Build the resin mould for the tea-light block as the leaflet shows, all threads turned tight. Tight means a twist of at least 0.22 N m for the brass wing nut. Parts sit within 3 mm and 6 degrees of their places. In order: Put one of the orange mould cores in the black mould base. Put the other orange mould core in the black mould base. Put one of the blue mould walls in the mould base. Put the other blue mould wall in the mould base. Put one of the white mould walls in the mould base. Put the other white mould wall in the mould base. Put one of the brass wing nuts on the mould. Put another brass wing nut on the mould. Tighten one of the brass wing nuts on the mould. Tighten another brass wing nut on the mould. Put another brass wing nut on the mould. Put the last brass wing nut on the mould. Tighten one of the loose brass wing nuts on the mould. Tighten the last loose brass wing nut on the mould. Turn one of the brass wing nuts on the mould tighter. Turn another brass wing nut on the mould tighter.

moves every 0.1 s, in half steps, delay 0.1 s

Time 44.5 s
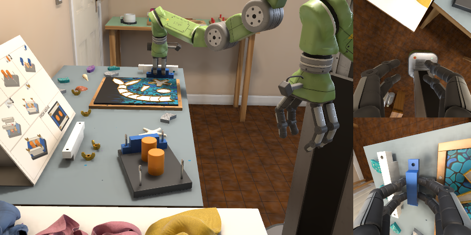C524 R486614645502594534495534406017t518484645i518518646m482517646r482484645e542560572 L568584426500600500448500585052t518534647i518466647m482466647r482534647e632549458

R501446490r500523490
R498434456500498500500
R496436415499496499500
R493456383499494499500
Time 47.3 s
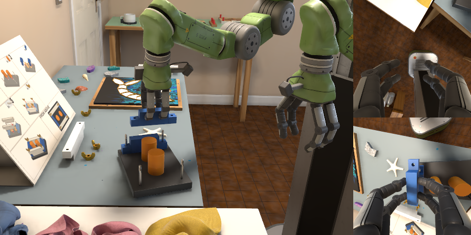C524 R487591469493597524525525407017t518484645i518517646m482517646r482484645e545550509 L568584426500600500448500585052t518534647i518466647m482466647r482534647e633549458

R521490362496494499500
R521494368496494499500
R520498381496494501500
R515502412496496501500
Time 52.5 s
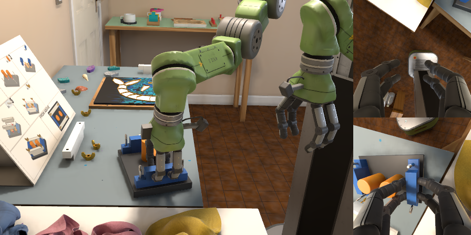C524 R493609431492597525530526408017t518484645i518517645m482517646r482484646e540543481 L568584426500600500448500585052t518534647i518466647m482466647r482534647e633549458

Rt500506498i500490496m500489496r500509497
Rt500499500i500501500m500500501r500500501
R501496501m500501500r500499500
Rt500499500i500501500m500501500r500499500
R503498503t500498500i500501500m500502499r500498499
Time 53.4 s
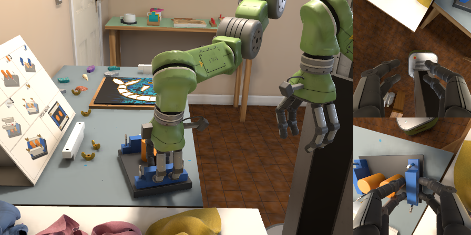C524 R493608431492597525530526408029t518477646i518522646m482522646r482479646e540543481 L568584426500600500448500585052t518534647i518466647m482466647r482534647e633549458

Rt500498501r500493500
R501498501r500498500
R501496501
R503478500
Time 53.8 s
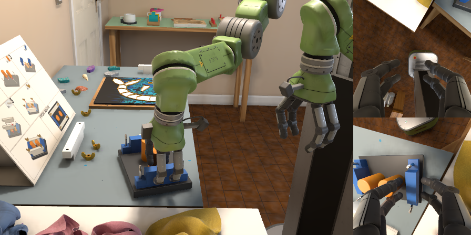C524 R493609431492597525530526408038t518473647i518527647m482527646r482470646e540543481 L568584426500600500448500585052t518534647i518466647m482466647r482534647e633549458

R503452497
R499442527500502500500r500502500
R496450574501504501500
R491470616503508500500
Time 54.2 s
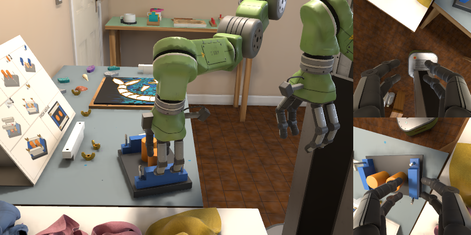C524 R493601431492597524530526408039t518472647i518527647m482527646r482471646e540543482 L568584426500600500448500585052t518534647i518466647m482466647r482534647e633549458

R487486635503510500500
R486496645503510500500
R486498645506510500500
R487496643506510500500
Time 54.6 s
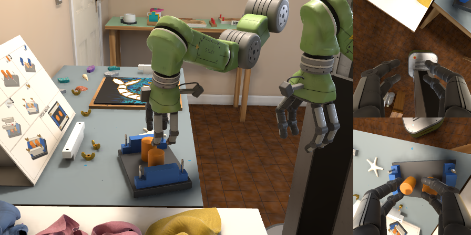C524 R491597457492597525524526407039t518472647i518527647m482527646r482472646e543554499 L568584426500600500448500585052t518534647i518466647m482466647r482534647e633549458

R486498642506510500500
R486498642506510500500
R486498642506510500500
R487498643506512500500
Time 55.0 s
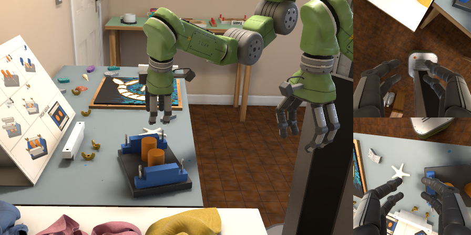C524 R488596485494596527518528406039t518472647i518527647m482527646r482472646e549556516 L568584426500600500448500585052t518534647i518466647m482466647r482534647e633549458

R489498644506512500500
R490498643506510500500
R493498643506510500500
R496498643506510500500
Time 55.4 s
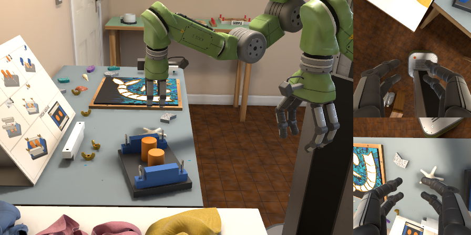C524 R485596514496595530511530405039t518472647i518527647m482527646r482472646e554558529 L568584426500600500448500585052t518534647i518466647m482466647r482534647e632549458

R499498643506510500500
R500498641506510500500
R501498643506510500500
R504496643
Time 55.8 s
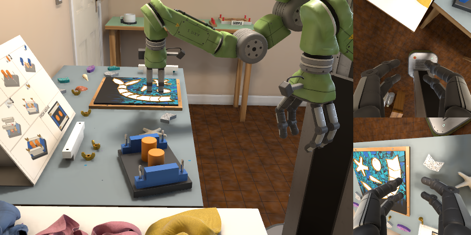C524 R484596543498595532504532405039t518472647i518527647m482527646r482472646e558560537 L568584426500600500448500585052t518534647i518466647m482466647r482534647e632549458

R507496643503506500500
R510498643
R513498643
R516496643
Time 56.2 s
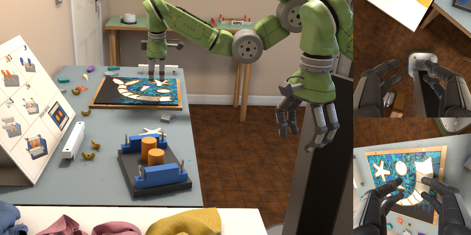C524 R485595572500595533500533405039t518472647i518527647m482527646r482472646e557562543 L568584426500600500448500585052t518534647i518466647m482466647r482534647e632549458

R516496643
R517496644
R518496643
R518496643
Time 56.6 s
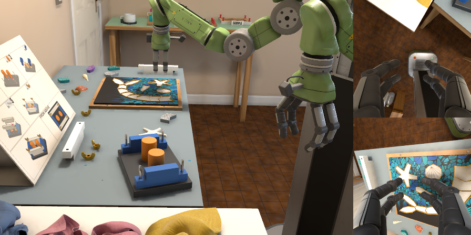C524 R488595601500595533500533405039t518472647i518527647m482527646r482472646e554562551 L568584426500600500448500585052t518534647i518466647m482466647r482534647e632549458

R518498640
R520496641
R520496641
R518500637
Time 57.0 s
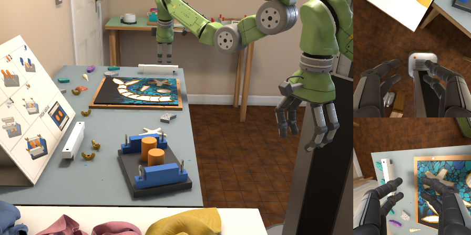C524 R491594630500594533500533406039t518472647i518527647m482527646r482472646e548559563 L568584426500600500448500585052t518534647i518466647m482466647r482534647e632549458

R518504631
R515512603
R511516566
R506516531
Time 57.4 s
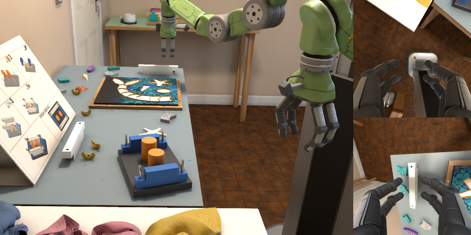C524 R494596656501595533500533405039t518472647i518527647m482527646r482472646e543553579 L568584426500600500448500585052t518534647i518466647m482466647r482534647e632549458

R503510511
R501504501
R503504500
hold
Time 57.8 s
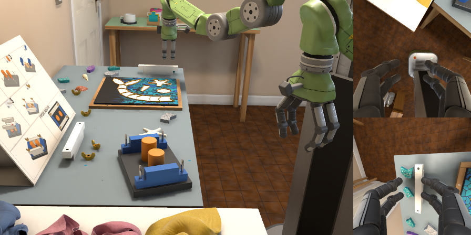C524 R495598660500594533500533406039t518472647i518527647m482527646r482472646e543553581 L568584426500600500448500585052t518534647i518466647m482466647r482534647e632549458

hold
hold
hold
hold
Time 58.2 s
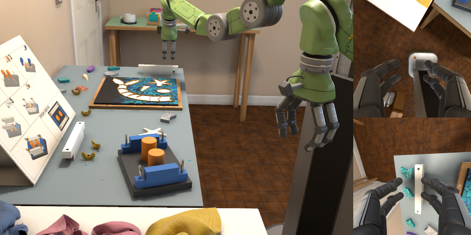C524 R495599660500594534500534406039t518472647i518527647m482527646r482472646e543553581 L568584426500600500448500585052t518534647i518466647m482466647r482534647e632549458

Re504462493
Re504462493
R503498494
hold
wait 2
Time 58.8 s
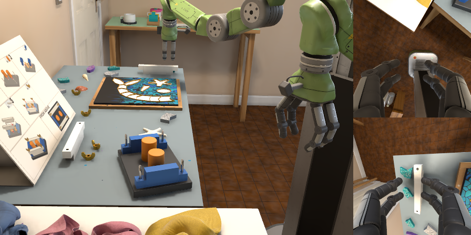C524 R495599660500594534500534406039t518472647i518527647m482527646r482472646e544554580 L568584426500600500448500585052t518534647i518466647m482466647r482534647e632549458

R490504499
R476512499
R463516498
R458520498
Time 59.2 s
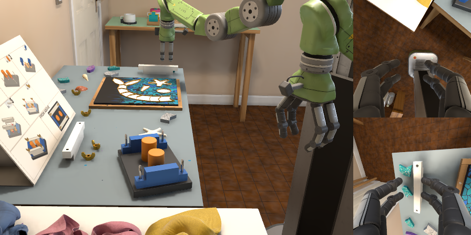C524 R491601660500594534500534406039t518472647i518527647m482527646r482472646e542553581 L568584426500600500448500585052t518534647i518466647m482466647r482534647e632549458

R459526499501500501500
R466532498
R480538498
R494540497
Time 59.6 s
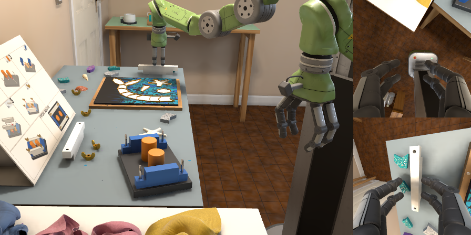C524 R483607660500594534500534406039t518472647i518527647m482527646r482472646e537551582 L568584426500600500448500585052t518534647i518466647m482466647r482534647e632549458

R501534499
R503524500
R503512500
hold
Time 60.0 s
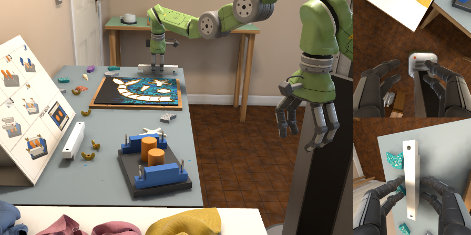C524 R483614660500594534500534406039t518472647i518527647m482527646r482472646e536552582 L568584426500600500448500585052t518534647i518466647m482466647r482534647e632549458

hold
R501496499
Rt500504500i500497500m500498500r500502500
Rt500509500i500491500m500492500r500508500
Rt500513500i500488500m500489500r500511500
Rt500511499i500488499m500489500r500511500
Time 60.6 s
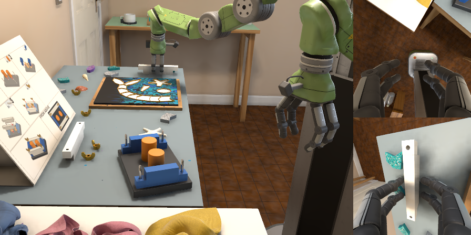C524 R483614660500594534500534406032t518477647i518524647m482525646r482475646e536552582 L568584426500600500448500585052t518534647i518466647m482466647r482534647e632549458

Rt500499499i500494499m500495500r500506500
Rt500505498i500494498m500496499r500504499
Rt500513496i500484494m500487495r500513495
Rt500520493i500476489m500478490r500523490
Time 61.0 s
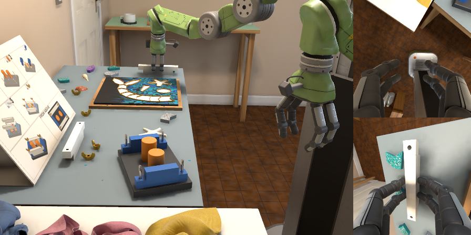C524 R483614660500594534500534406021t518481647i518518647m482518647r482481647e536552582 L568584426500600500448500585052t518534647i518466647m482466647r482534647e632549458

R501494499t500520491i500472486m500475487r500525488
R501474499500498500500m500474488
R500448492500494500500
R488434461500486500500t500518492i500471486r500522490
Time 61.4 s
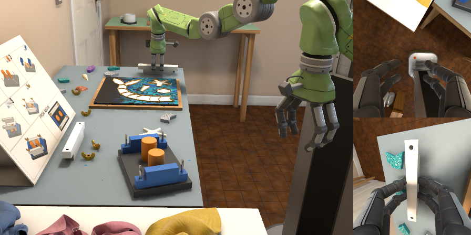C524 R483612659500594534500534406017t518485646i518518647m482517646r482484645e536552582 L568584426500600500448500585052t518534647i518466647m482466647r482534647e632549458

R476438424499478499500
R464456396499472499500
R457476381497470500500
R455492374497468500500
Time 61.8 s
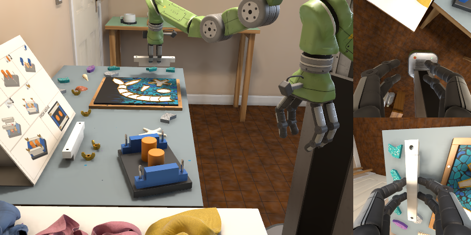C524 R478601646495594533514534407017t518485646i518518647m482517646r482484645e538554575 L568584426500600500448500585052t518534647i518466647m482466647r482534647e632549458

R452494374497466500500
R454494375497464497500
R455492374497464497500
R456492372497462500500
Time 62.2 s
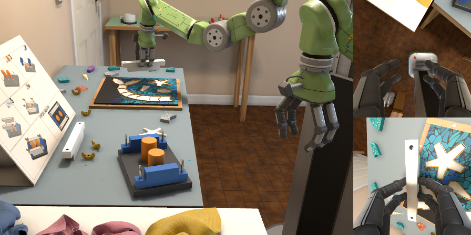C524 R468599620488595530536532412017t518485646i518518647m482517646r482484645e539558563 L568584426500600500448500585052t518534647i518466647m482466647r482534647e632549458

R458490374497462500500
R464490371496462499500
R469490370496462499500
R479492369496460499500
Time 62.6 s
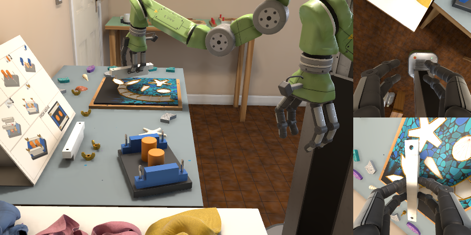C524 R458598594482595525558531424017t518485646i518518647m482517646r482484645e540559553 L568584426500600500448500585052t518534647i518466647m482466647r482534647e632549458

R486490367499460499500
R497492367499460499500
R504490366497460497500
R516492368497460497500
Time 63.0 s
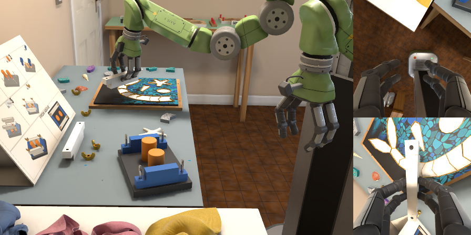C524 R455597566477596518577529444017t518485646i518518647m482517646r482484645e542560545 L568584426500600500448500585052t518534647i518466647m482466647r482534647e632549458

R523490369496462499500
R533492371497462497500
R540490375497462497500
R549492377499462499500
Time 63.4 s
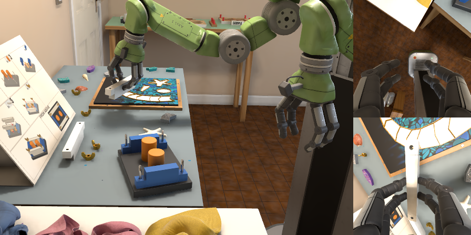C524 R458595539475596510590527467017t518485646i518518647m482517646r482484645e547561538 L568584426500600500448500585052t518534647i518466647m482466647r482534647e633549458

R556492379499462499500
R561492381497462497500
R566492383499464496500t500517493m500474487
R566492383500466497500
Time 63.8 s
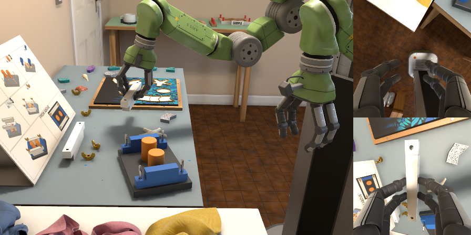C524 R469594513474597503596526493017t518485646i518518647m482517646r482484645e554562533 L568584426500600500448500585052t518534647i518466647m482466647r482534647e633549458

R566494383500466497500
R566492383497468497500
R564492384497470497500
R562494390500474497500
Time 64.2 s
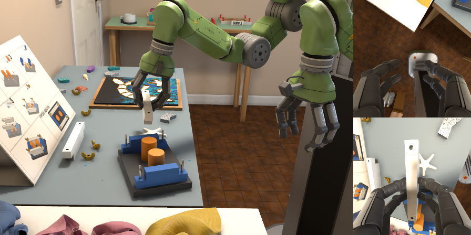C524 R483593489476597497596524516017t518485646i518518647m482517646r482484645e558562528 L568584426500600500448500585052t518534647i518466647m482466647r482534647e632549458

R556498401500478497500
R541500428
R526504456
R512504479
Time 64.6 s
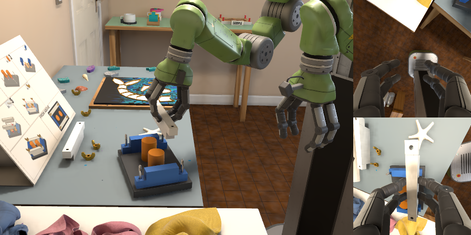C524 R494592468478597494593523530017t518485646i518518647m482517646r482484645e559561522 L568584426500600500448500585052t518534647i518466647m482466647r482534647e632549458

R505504491
hold
hold
hold
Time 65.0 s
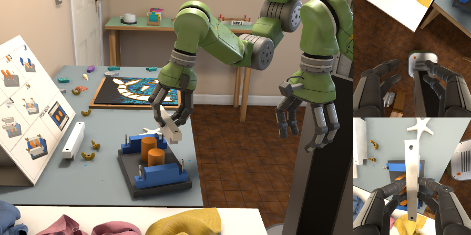C524 R495593465478597494593523530017t518485646i518518647m482517646r482484645e559561521 L568584426500600500448500585052t518534647i518466647m482466647r482534647e633549458

hold
hold
R501500504
Ri500471485r500521491
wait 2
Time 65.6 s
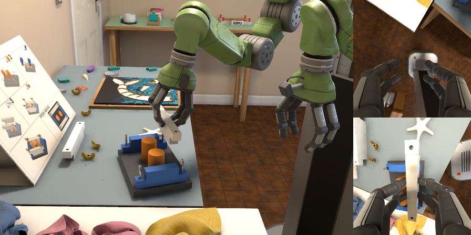C524 R495594465478597493593523530017t518485646i518518647m482517646r482484645e559561521 L568584426500600500448500585052t518534647i518466647m482466647r482534647e633549458

R508498483500498500500
R515500462500498497500
R517506447500498497500
R519512449503498497500
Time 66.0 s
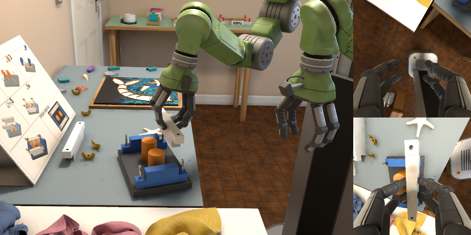C524 R497594460479598493593522531017t518485646i518518647m482517646r482484646e558561519 L568584426500600500448500585052t518534647i518466647m482466647r482534647e633549458

R513520466501498499500
R507522487
R503518500
R501508504
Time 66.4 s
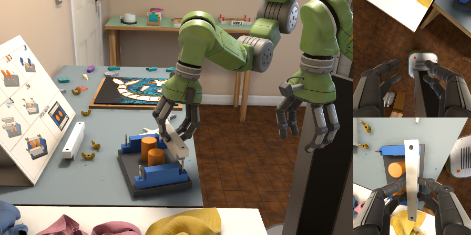C524 R499598454480598494593520532017t518485646i518518647m482517646r482484646e557561515 L568584426500600500448500585052t518534647i518466647m482466647r482534647e633549458

R503502503
R501502501
hold
hold
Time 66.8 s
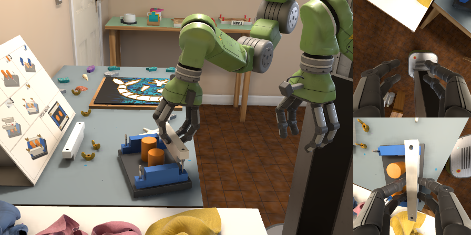C524 R499599454480598494593521532017t518485646i518518647m482517646r482484646e557562515 L568584426500600500448500585052t518534647i518466647m482466647r482534647e633549458

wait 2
R501498501
R501500499
R501502499
R501506499
R501508501
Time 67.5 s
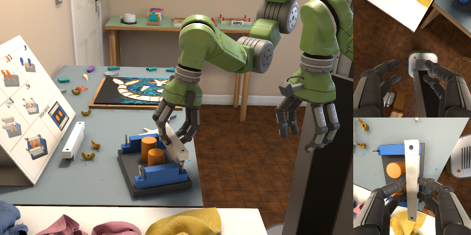C524 R499600454480598494593521532017t518485646i518518647m482517646r482484646e557562515 L568584426500600500448500585052t518534647i518466647m482466647r482534647e633549458

R501508501
R501508501501500499500
R501512501506500497500
R501516501507498498500
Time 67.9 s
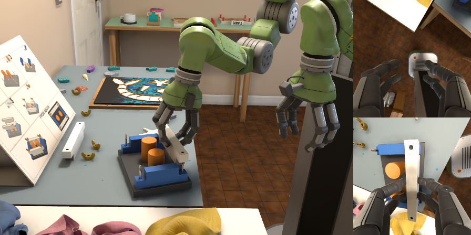C524 R499601454480598494593521532017t518485646i518518647m482517646r482484645e557562515 L568584426500600500448500585052t518534647i518466647m482466647r482534647e633549458

R500514500
R503506500
R504500499
R504498499500502500500
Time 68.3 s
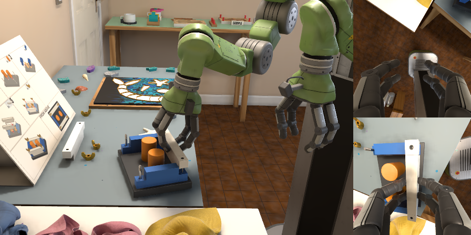C524 R499604454481598497593519533017t518485646i518518647m482517646r482484646e557562514 L568584426500600500448500585052t518534647i518466647m482466647r482534647e632549458

R504498499499504499500
R503500500497502500500
R503502500494500500500
R503506500494500500500
